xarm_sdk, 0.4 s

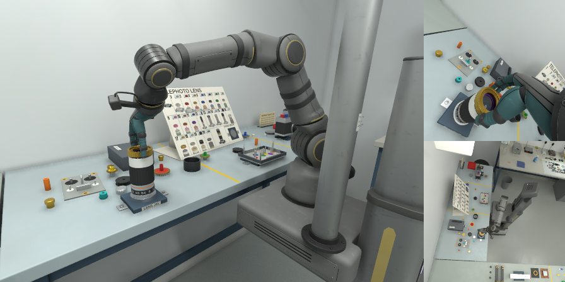R 294 412 142, 0 0 -100, 99 -16 0, 62, tips 15 2 105, 20 76 106, 6 76 105. Base. Camera -224 624 314, 73 -63 -27, -65 -76 2
arm.set_servo_cartesian([293.6, 412.1, 142.3, -179.8, -0.2, 81.1])
arm.set_gripper_position(650)
arm.move_thumb(15.5, 1.9, 104.8)
arm.move_index(20.5, 76.1, 105.6)
arm.move_middle(5.7, 76.2, 105.5)
base.move(0.0, 0.0, 0.0)

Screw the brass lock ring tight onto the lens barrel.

arm.set_servo_cartesian([292.3, 412.1, 141.8, -179.6, -0.1, 133.9])
arm.set_gripper_position(731)
arm.move_thumb(13.4, -2.3, 104.8)
arm.move_index(20.4, 80.7, 105.6)
arm.move_middle(5.7, 80.9, 105.5)
base.move(0.0, 0.1, 0.0)
